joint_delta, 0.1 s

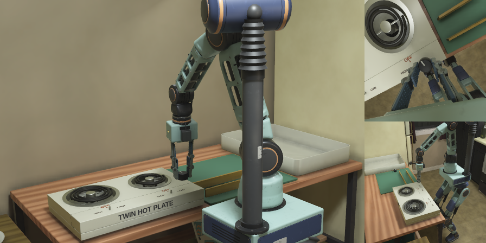R joints -61 12 -61 128 13 43 9, 393 20 138, 6 -3 -100, -29 -96 1, 35. Torso joints 349. Base. Camera -1010 1008 741, 79 -56 -24, -58 -81 -3

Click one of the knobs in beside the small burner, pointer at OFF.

R459511512493517502593489
